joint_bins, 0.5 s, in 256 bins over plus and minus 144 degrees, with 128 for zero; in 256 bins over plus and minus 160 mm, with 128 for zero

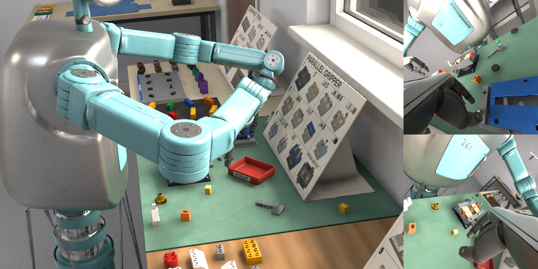R joints 87 56 -80 114 112 -69 -57, 399 -160 134, 0 0 -100, -34 94 0, 11, tips 15 28 125, 15 66 125, 6 44 74. L joints 84 18 -81 41 113 -100 -117, 535 162 49, -5 -4 -100, 77 64 -7, 12, tips 15 -28 125, 15 -65 125, 6 -44 74. Torso joints 234. Base. Camera 199 -1359 773, 11 90 -42, 99 -15 -6

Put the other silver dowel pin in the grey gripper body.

128 128 128 128 128 128 128 32 128 128 128 128 128 128 128 128 128 127 127 128 126 127 128 126 31 128 128 128 128 128 128 128 128 128 128 128 128 128
